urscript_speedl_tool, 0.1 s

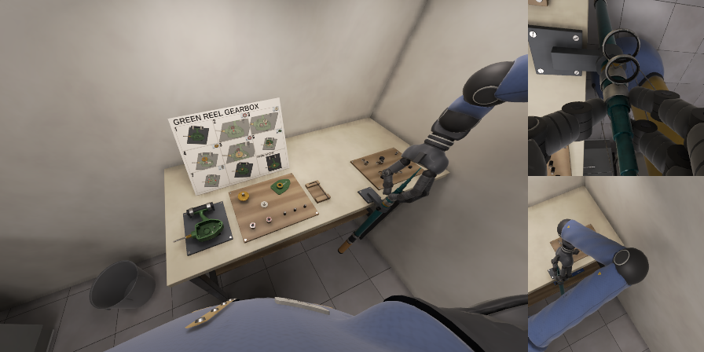R 440 493 346, -33 89 -32, 45 -15 -88, 11, tips 0 -20 176, 15 21 178, -15 5 176. Base. Camera 591, 0 76 66, 100 1 0

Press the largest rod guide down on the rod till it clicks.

speedl(in_tool([0.002, -0.002, -0.005, 0.00, 0.00, 0.00]), a=5)
rq_move(255)
set_thumb([0.000, 0.000, 0.000])
set_index([0.000, 0.000, 0.000])
set_middle([0.000, 0.000, 0.000])
set_base([0.000, 0.000, 0.00])
